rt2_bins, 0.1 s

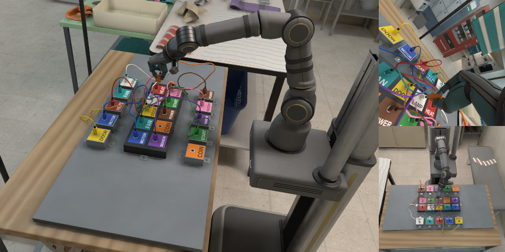R 542 -36 197, -6 -27 -96, 96 -26 2, 2, tips 13 29 104, 13 48 105, 5 38 53. Base. Camera 345 915 780, 6 -77 -63, -98 -15 9

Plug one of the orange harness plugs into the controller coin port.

0 128 144 122 110 131 133 255 128 128 128 128 128 128 128 128 128 128 128 128
